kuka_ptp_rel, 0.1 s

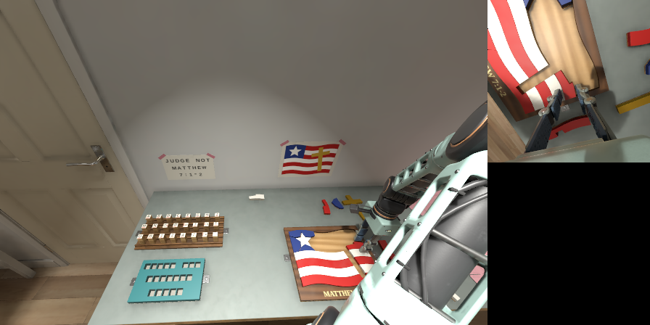R joints 51 35 10 111 -11 34 -120, 367 -312 840, 0 -1 -100, 100 -7 0, 35. Torso joints 341. Base. Camera 7 135 1491, 80 0 -60, 0 -100 0

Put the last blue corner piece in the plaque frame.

GRIP(28.9)
